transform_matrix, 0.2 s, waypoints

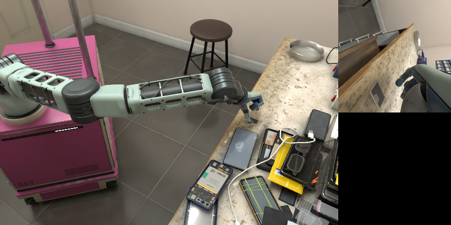R 679 790 29, 41 40 -82, -70 72 0, 40, tips 12 3 98, 13 75 99, 5 37 62, -8 34 55, -18 33 50. Camera 1273 347 698, -70 17 -69, 23 97 0
matrix: -0.590 -0.699 0.405 0.679 -0.576 0.715 0.396 0.790 -0.566 0.000 -0.824 0.029; gripper: 0.040; thumb: 0.012 0.003 0.098; index: 0.013 0.075 0.099; middle: 0.005 0.037 0.062; ring: -0.008 0.034 0.055; little: -0.018 0.033 0.050

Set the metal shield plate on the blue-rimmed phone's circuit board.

matrix: -0.580 -0.707 0.404 0.677 -0.585 0.707 0.398 0.791 -0.567 -0.006 -0.823 0.025; thumb: 0.013 0.004 0.098; little: -0.018 0.033 0.049
